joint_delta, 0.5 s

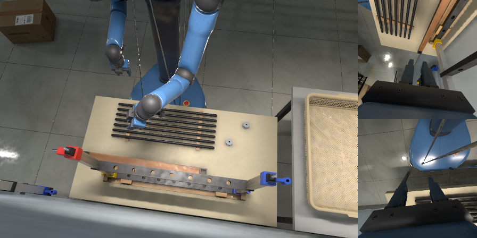R joints -5 -47 135 0 -92 0, 140 -209 737, -7 0 -100, -8 100 1, 54. L joints -22 22 111 26 -112 -48, 504 -53 960, 12 -49 -87, 99 12 7, 22. Torso joints 619. Base. Camera 820 217 2010, -33 -6 -94, -13 99 -2

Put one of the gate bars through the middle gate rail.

L418350536346503521500 B500500500
